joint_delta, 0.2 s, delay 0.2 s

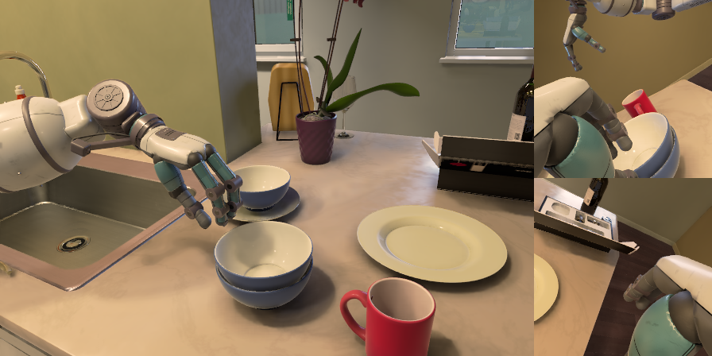R joints 140 34 -69 91 71 -98 53, 822 -101 273, 0 0 -100, 100 0 0, 119, tips 21 -14 152, 30 130 154, 6 130 155. L joints 110 88 -59 113 141 -60 -52, 602 344 131, 15 -40 -90, -31 85 -43, 24, tips 21 -35 153, 30 -80 155, 5 -80 155. Torso joints 272. Camera 336 -134 428, 57 71 -40, 76 -64 -6

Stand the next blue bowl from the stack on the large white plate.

L475494489509492531482492t500495500i500505499m500503500
